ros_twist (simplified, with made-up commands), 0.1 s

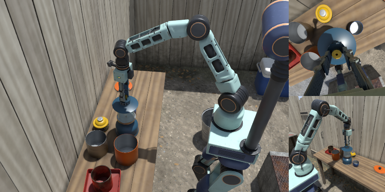R 557 -1 281, 0 0 -100, -7 -100 0, 37. Base. Camera 147 981 1236, 22 -71 -67, -96 -29 -1

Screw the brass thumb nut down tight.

twist: {linear: {x: 0.000, y: 0.000, z: 0.000}, angular: {x: 0.00, y: 0.00, z: 0.00}}
gripper: {position: 0.037}
cmd_vel: {linear: {x: 0.000, y: 0.000}, angular: {z: 0.00}}
